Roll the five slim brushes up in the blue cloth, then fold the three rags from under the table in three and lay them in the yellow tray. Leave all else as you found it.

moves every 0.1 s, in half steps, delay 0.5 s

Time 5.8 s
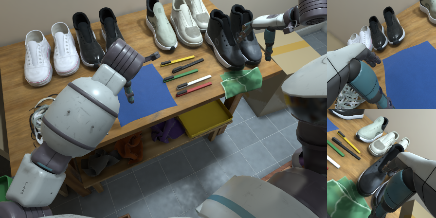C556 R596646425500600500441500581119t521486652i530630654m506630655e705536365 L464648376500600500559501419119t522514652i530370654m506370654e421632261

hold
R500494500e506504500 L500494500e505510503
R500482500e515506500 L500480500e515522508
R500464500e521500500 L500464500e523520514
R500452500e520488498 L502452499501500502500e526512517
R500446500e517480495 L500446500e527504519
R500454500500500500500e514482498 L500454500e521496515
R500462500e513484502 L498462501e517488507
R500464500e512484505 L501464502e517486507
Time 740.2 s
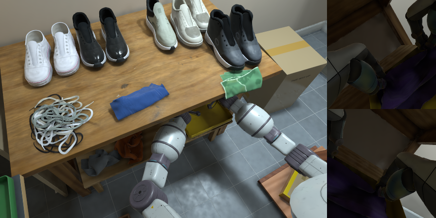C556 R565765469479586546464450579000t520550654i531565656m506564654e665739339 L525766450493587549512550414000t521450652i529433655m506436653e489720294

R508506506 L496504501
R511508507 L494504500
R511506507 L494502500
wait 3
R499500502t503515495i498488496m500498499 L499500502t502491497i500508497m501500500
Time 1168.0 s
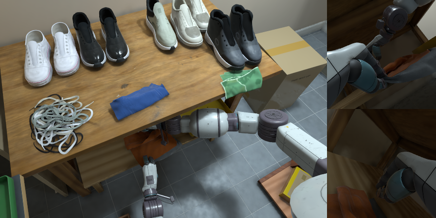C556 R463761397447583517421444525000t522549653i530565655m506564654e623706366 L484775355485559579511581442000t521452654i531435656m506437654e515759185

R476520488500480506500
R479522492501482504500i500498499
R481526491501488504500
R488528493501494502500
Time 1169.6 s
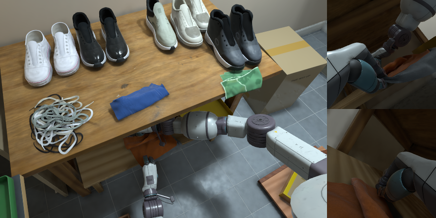C556 R454772394438579506422438507000t521553652i531564655m506562654e609708361 L484775355485559579511581442000t521452654i531435656m506437654e515759185

R493502519i493488494
R494502516i496485493
Rt505518492i497484493
hold
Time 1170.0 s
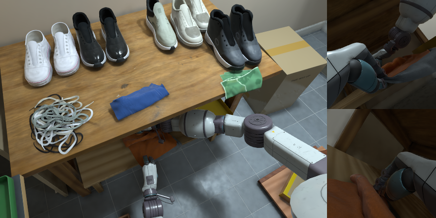C556 R452773398438579506422438507000t521557651i535558653m506561654e604706361 L484775355485559579511581442000t521452654i531435656m506437654e514759185

R500500500m501492496
hold
hold
hold
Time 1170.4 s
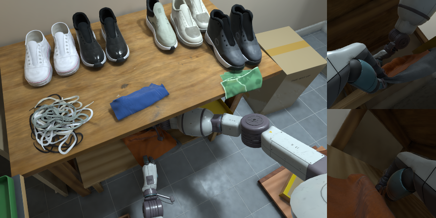C556 R451773402438579506422438507000t520557651i534559654m506562654e601705360 L484775355485559579511581442000t521452654i531435656m506437654e514759185

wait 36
R498502507
R494502514
R493500519
R494500521
R492502521
R491502519
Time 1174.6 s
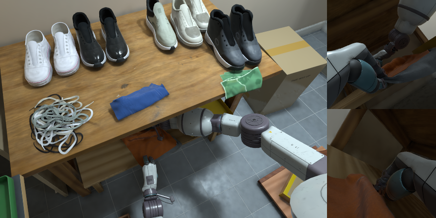C556 R451773402438579506422438507000t520557651i534559654m506562654e601705360 L484775355485559579511581442000t521452654i531435656m506437654e514759185

R493502519
R494500516
R495500512
hold
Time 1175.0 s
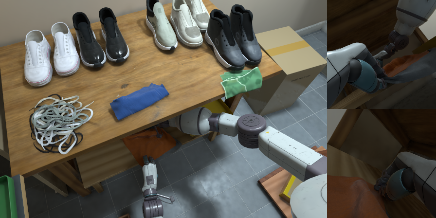C556 R449773406438578506422438507000t520557651i534559654m506562654e596703358 L484775355485559579511581442000t521452654i531435656m506437654e514759185

R500502500
hold
R500502500
hold
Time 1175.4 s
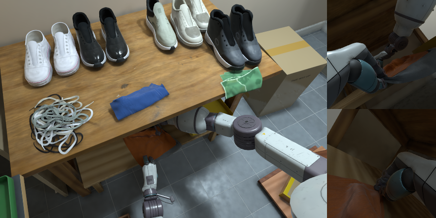C556 R448773410438578506422438507000t520557651i534559654m506562654e591702356 L484775355485559579511581442000t521452654i531435656m506437654e514759185

hold
hold
hold
hold
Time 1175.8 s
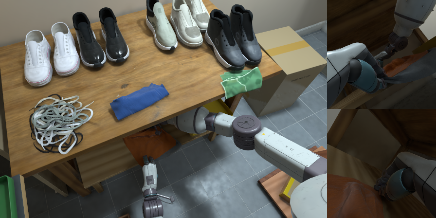C556 R448773410438579506422438507000t520557651i534559654m506562654e591702356 L484775355485559579511581442000t521452654i531435656m506437654e514759185

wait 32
R500498500
R500488500
R501476502
R506468500499504498500
R515466500499510498500
R520470496499516498500
R523476493499520498500t502501500i495500499m500499499
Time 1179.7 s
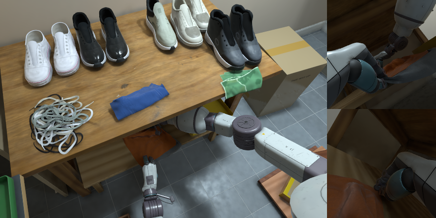C556 R448773409438579506422438507000t520557651i534559654m506562654e591702356 L484775355485559579511581442000t521452654i531435656m506437654e514759185

R526480490499520498500t501497501i496503500m499501500
R530480489499522498500t501495501i497504500m499502500
R534484488499522496500t501495501i500501500m499501500
R536486487499522496500
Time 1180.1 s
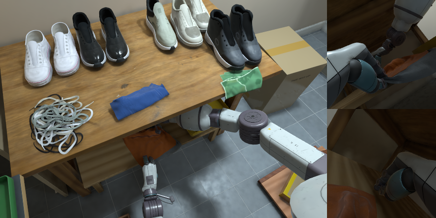C556 R451765409440579510422439513000t520557651i534559654m506562654e602700363 L484775355485559579511581442000t521452654i531435656m506437654e514759185

R536488487499522496500t501495501m500501501
R537492485496522495500t501495501i501501501
R538492487496522495500t501495501m500502501
R536494487498522494500
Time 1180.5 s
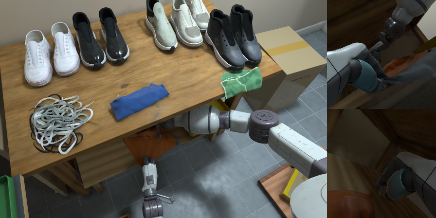C556 R457761407444581519423441526000t518556650i531564654m505564654e615706364 L484775355485559579511581442000t521452654i531435656m506437654e514759185

R530498489499518496500e523518493
R521498492499512496500t502508497i499494497m500496498e516508497
R510498497t503518493i498487494m501493496e506504498
Rt504521491i498486493m501492496e502502499
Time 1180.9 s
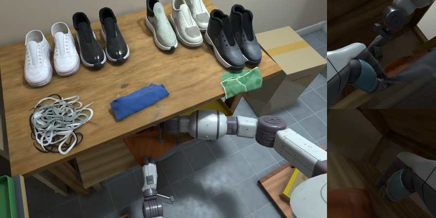C556 R465759405450583525426444538000t519553651i532565655m505565655e622712363 L484775355485559579511581442000t521452654i531435656m506437654e514759185

Rt503513495i498491496m501496498
R500502500t501505499i498497499m501498500
Rt501497501i498502501m500501501
Rt500495501i499503501
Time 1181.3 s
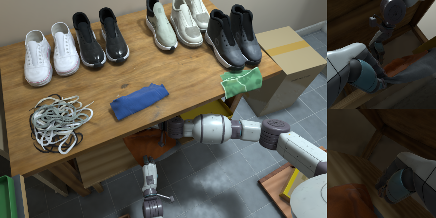C556 R471758403455585529429447546000t519553650i532563654m504564654e627716361 L484775355485559579511581442000t521452654i531435656m506437654e514759185

hold
hold
R496506501t501500501i500499500
R493512504501496502500t502510497i499492497m501496498
R489520505501492504500t504520493i498486494m501493496
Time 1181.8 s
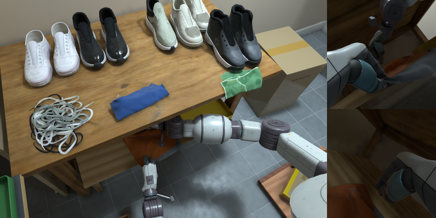C556 R471758403456585529429447546000t519555650i532563654m505564655e628716361 L484775355485559579511581442000t521452654i531435656m506437654e514759185

R488526508501490504500t504521492i498486494m501493496
R485532506502490501500t502512496i499492497m501496498
R485532506503490503500t501503499i499497499m501499500
R489532505501492504500t500496501i499502501m500501501
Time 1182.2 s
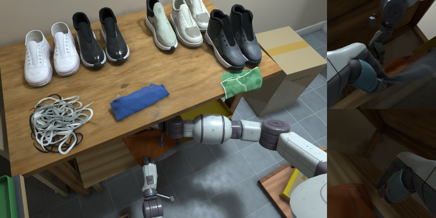C556 R471759403456585529429447546000t519551651i532565655m505564655e627717361 L484775355485559579511581442000t521452654i531435656m506437654e514759185

R493534504t500496500
R496528501t500497500i499501500
R498522499
R500516500t501501500i499498499m500498499
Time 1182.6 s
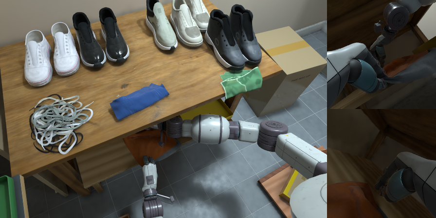C556 R468764404452584527427445541000t519555650i533562654m505563654e625717360 L484775355485559579511581442000t521452654i531435656m506437654e514759185

R500518500t502511497i499490497m501494498e495500497
R501514502t504520493i498483494m501491496e496496499
R500510506t504521492i498482492e496498499
R499508511m501492496e496498501
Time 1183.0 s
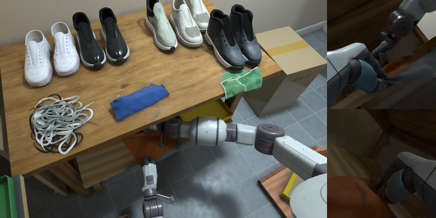C556 R466770405450583526427444538000t519551651i532564655m505564655e622721357 L484775355485559579511581442000t521452654i531435656m506437654e514759185

R501504518t504517493i494490495e495494504
R502504522i494492496e495492506
R502502527t504515494i494491496e493490506
R499502525i495489495e492490507
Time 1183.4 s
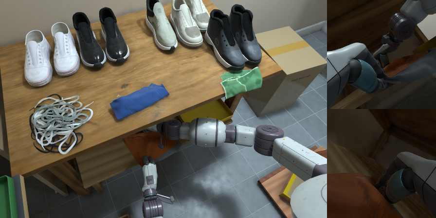C556 R466773405450582526427443538000t520555650i534560654m505562654e622721356 L484775355485559579511581442000t521452654i531435656m506437654e514759185

R500502527i496487494e491490505
R501502523m502491495e491490505
R501502525e493490504
R501500516i498486493e495494504
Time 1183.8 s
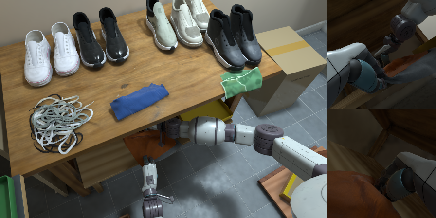C556 R466773409450583526427443538000t519560649i533558653m505562655e621719357 L484775355485559579511581442000t521452654i531435656m506437654e514759185

R500500508e499496502
hold
Ri495490495
Ri494491496
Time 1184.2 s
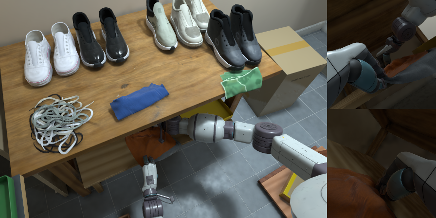C556 R467774413450583526427444538000t517560649i530559654m505563655e619718358 L484775355485559579511581442000t521452654i531435656m506437654e514759185

hold
R500502500i495488495
hold
R500502500i499485493
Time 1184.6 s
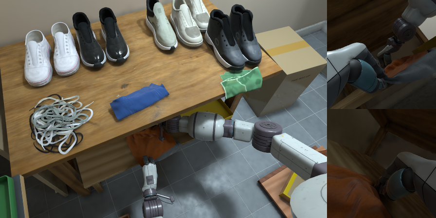C556 R467773416450582526427443538000t520561649i535555652m506563655e619716359 L484775355485559579511581442000t521452654i531435656m506437654e514759185

hold
hold
Ri502487494
hold
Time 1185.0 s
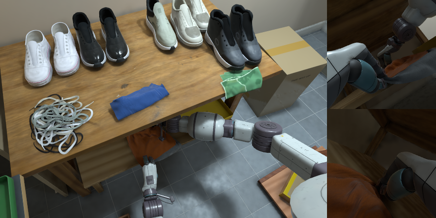C556 R467773416450583526427444538000t517560649i529558653m505564655e619717359 L484775355485559579511581442000t521452654i531435656m506437654e514759185

hold
Ri496491496
hold
hold
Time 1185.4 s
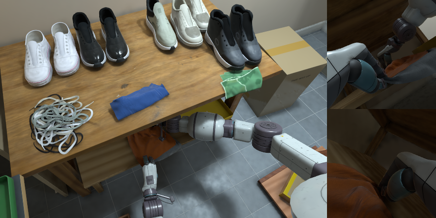C556 R467773416450582526427443538000t516559649i529557653m505564656e619717359 L484775355485559579511581442000t521452654i531435656m506437654e514759185

Ri496490495
hold
R499490502i499488494
R499476502
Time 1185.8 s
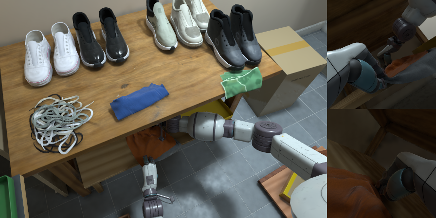C556 R467773416450582526427443538000t518560649i532555652m505564655e619717359 L484775355485559579511581442000t521452654i531435656m506437654e514759185

R508460506500502500500i502489495
R523456506499506498500
R537458506500512500500
R549468502500518500500
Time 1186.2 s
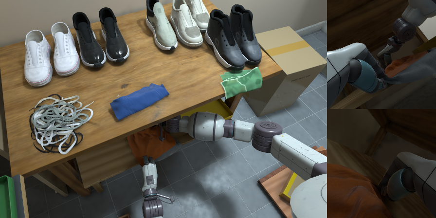C556 R467773416450583526427444538000t514560649i527556652m505566656e619717359 L484775355485559579511581442000t521452654i531435656m506437654e514759185

R557478502500520500500
R559478501500518500500t508504500i502499499m502494496
R558482497497516497500
R558486493493516492500t507504499i502499499m501494496
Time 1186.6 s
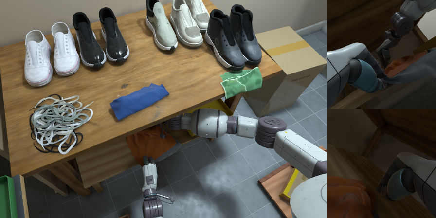C556 R470765417451583528428444540000t515560649i527556652m505566656e623713362 L484775355485559579511581442000t521452654i531435656m506437654e514759185

R558490491491516490500t505499500i501501500m500495497
R559494489491516490500t504494501i501504501m500496498e542490508
R559496489491514490500t503491503i502506503m500498500e540488509
R557494489491514490500t502491502i502507503e538488508
